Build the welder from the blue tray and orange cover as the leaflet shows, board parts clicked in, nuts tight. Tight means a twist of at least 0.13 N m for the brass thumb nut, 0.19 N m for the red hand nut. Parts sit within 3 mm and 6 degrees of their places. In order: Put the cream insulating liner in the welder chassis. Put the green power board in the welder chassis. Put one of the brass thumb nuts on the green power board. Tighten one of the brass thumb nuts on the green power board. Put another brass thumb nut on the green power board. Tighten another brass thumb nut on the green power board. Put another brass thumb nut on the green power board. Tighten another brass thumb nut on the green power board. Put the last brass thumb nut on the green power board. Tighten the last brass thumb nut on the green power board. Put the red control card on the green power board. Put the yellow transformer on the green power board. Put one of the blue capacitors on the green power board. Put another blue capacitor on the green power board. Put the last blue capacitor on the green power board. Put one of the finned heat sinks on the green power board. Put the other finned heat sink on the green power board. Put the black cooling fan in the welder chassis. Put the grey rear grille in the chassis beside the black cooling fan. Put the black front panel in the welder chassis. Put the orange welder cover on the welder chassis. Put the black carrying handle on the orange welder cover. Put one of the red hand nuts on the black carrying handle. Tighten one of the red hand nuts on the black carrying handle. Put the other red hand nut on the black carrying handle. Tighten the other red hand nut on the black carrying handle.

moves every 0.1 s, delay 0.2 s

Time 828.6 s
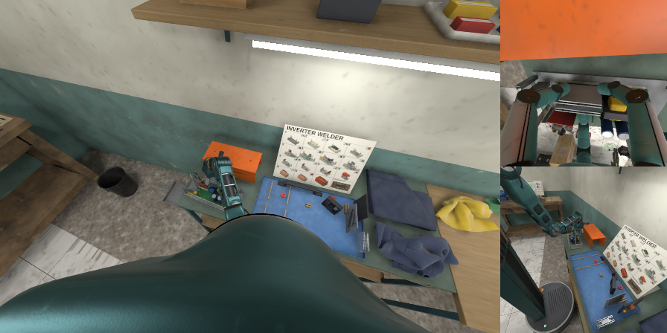C558 R450696352485599499563509423050t500467653i529517652m471517652e491642276

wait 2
R500483500
R500465500t500499500
R503453502501499499500
R509451504502498497500
R526465513506495491500m499500500
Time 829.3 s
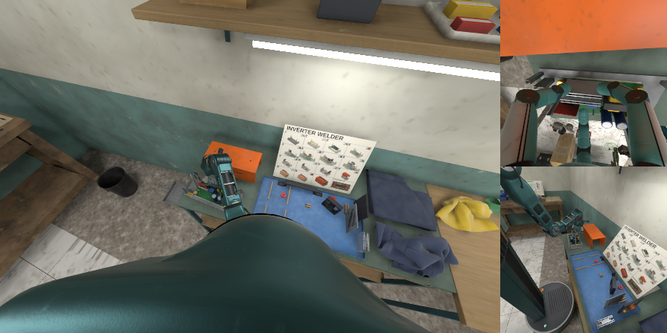C558 R450689352484599499563509423049t500467652i528516652m472516652e491642277

R544484522509492485500
R553495523509490482500
R556498521509489480500
R557499518507487479500
R557499515505486479500
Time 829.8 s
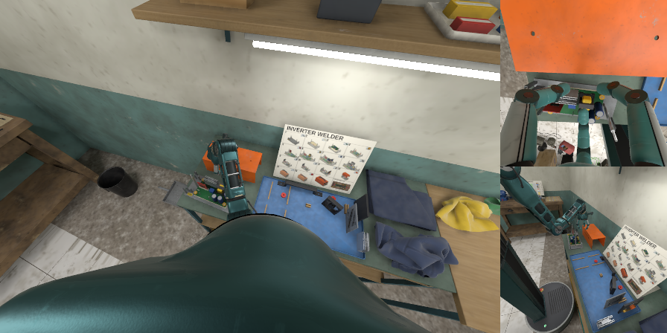C558 R468673361503599511573505432049t500467652i528516652m471517652e493640282

R557498511503486479500
R557498508501485478500
R558498506499482478500
R559497503497481478500
R557496500495480479500
